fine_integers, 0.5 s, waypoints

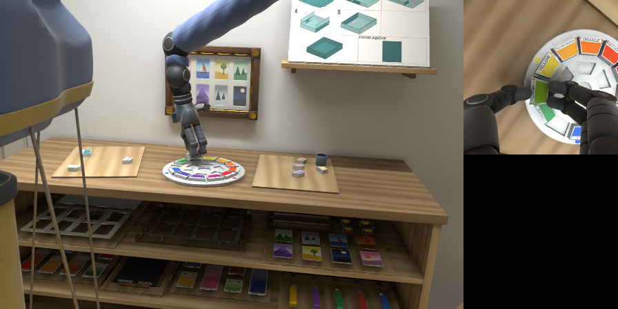R 708 -275 836, 6 -20 -98, -87 -50 5, 24, tips 0 -26 159, 15 20 160, -15 21 160. Base. Camera -689 -570 1263, 95 12 -29, 13 -99 3
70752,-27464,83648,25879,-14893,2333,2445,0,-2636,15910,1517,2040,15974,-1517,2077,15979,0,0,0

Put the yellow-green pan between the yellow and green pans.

70418,-27735,82725,26732,-15132,3561,970,0,-1878,15530,1517,1641,15974,-1517,1575,15797,6,7,0
